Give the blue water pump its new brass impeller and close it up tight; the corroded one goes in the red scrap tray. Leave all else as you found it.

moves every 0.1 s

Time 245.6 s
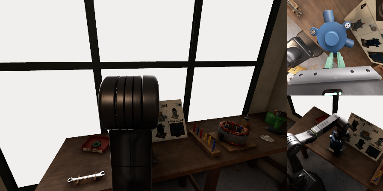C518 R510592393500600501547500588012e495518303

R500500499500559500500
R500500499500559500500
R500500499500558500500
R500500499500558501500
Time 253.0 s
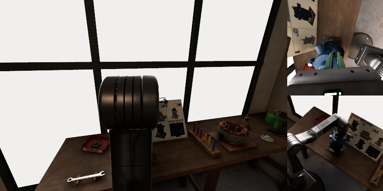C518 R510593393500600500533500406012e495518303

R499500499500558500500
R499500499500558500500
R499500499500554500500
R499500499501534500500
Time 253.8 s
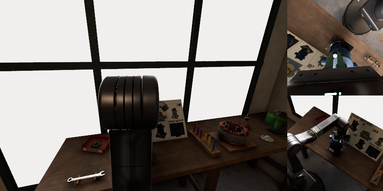C518 R510593393500600500442501419012e495518303

hold
hold
hold
hold
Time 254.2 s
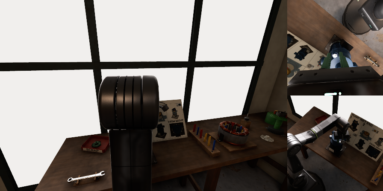C518 R510593393500600500442500419026e495518303

R500499500500500500500
hold
hold
hold
R496488497500495500500
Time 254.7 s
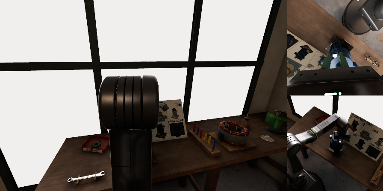C518 R510592393500600500442500418026e495518303

R489478495500488500503
R473479488500476500500
R457487482500464500500
R451494480500456500500
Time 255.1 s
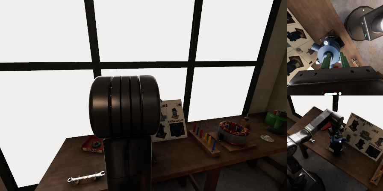C518 R496585388500600500481501402029e493517297

R453499480500454500500
R456502481500453500500
R457503483500453500500
R459504484499453500500
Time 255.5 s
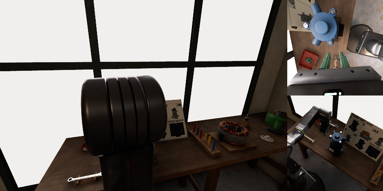C518 R477586380501600501549500413029e493516290

R461506484499453501500
R463508484500454501500
R464509485500454501500
R464511485499453500500
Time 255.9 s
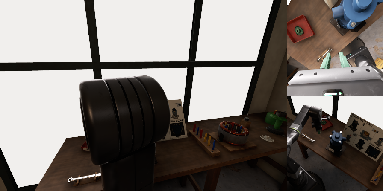C518 R461589373500600500594500465029e493516288

R465513486500453500500
R466516486500454500500
R467519487500454501500
R469522487499454501500
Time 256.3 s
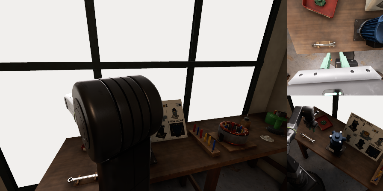C518 R446597368500600501594500534029e491516289

R471525488499454500500
R472530489500453500500
R475535490500453501500
R479539491500454501500
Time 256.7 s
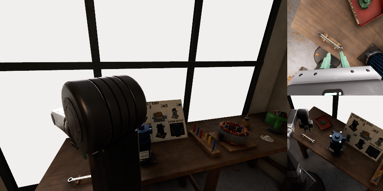C518 R435611363500600500550500587029e486517293

R482543492500454500500
R486548494500455500500
R491549496500459501500
R496540498500470501500
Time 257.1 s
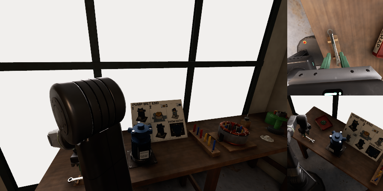C518 R429632361500600500489500599029e476519300

R499528499500481500500
R500514499500491500500
hold
hold
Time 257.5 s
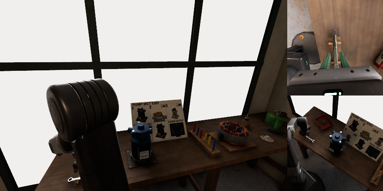C518 R429637361500600500477500597029e472520303

hold
R503505500
R504510501500502500500
R503512501
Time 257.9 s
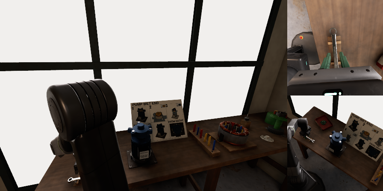C518 R430639361500600500478500598029e471520304

R501511500
hold
R501502499
hold
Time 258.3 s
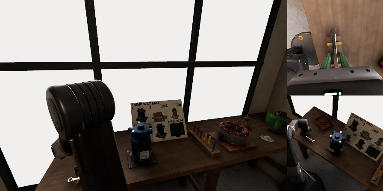C518 R430642361500600500479500598029e470521306

R501500500500500501471
hold
hold
hold
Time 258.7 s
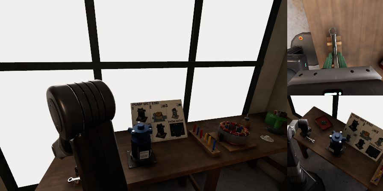C518 R430642361500600500479500598013e470521306

hold
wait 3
R500490500
R501479500501498500500
R502466499501493500500
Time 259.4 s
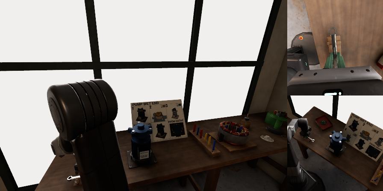C518 R430638361500600500478500597013e472520304

R503455499500488500500
R506446500500483500500
R510441501500479500500
R516439501500477499500
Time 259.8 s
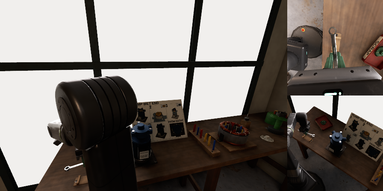C518 R432616361499600501455499589013e484517295

R522441501500475499500
R529445501499473500500
R537450502499473500500
R545458503500473499500
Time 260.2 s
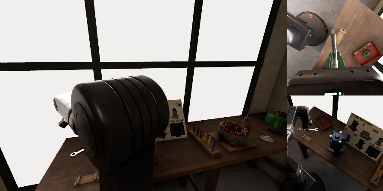C518 R444592362499600500424499565013e494516285

R551466503501472499500
R557476504500473499500
R561485504500474499500
R562495504500476499500
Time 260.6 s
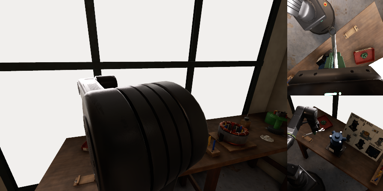C518 R468581363499600500404499530013e500516276

R559505504500478499500
R546520504500482499500
R531531503500486499500
R516530501500491499500
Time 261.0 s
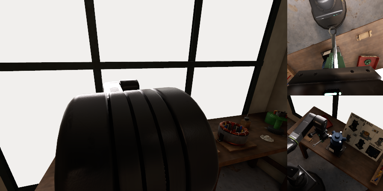C518 R488588364499600500400499502013e498517273

R505523501501496499500
R500512500
R500504500500499500500
hold
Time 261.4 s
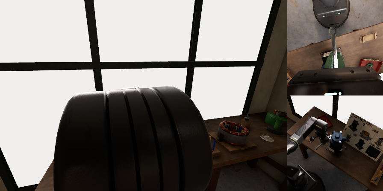C518 R489594364500600500400500498013e498516274

hold
R498500504
R496500509
R496500511
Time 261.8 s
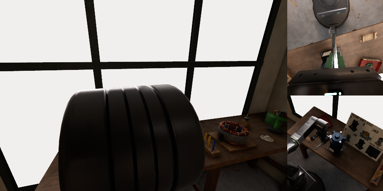C518 R488594366500600500400500498013e497516276

R497500511
R498500507
R498500506501500500500
hold
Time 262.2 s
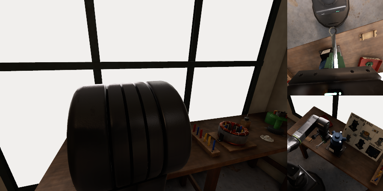C518 R487594369500600500400500498013e497516279

hold
R495500500500508500500
R490500501500516500500
R488499502500518500500
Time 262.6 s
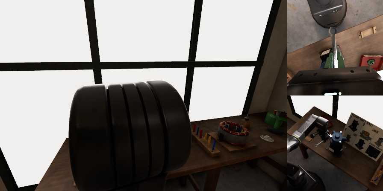C518 R485594369500600500400500510013e496516280

R487499502500519501500
R487500503501519501500
R487500504501519500500
R487500505501520500500
